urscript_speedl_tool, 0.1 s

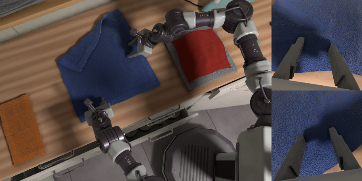R -28 1084 494, -62 79 2, 3 0 100, 50. L -175 1084 243, -25 75 62, 93 -1 38, 50. Camera 1097, 0 96 27, 100 0 0

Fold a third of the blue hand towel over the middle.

speedl(in_tool([0.001, 0.000, 0.013, 0.00, 0.00, 0.00]), a=5) # right
rq_move(133) # right
speedl(in_tool([-0.002, 0.000, 0.007, 0.00, 0.00, 0.00]), a=5) # left
rq_move(131) # left
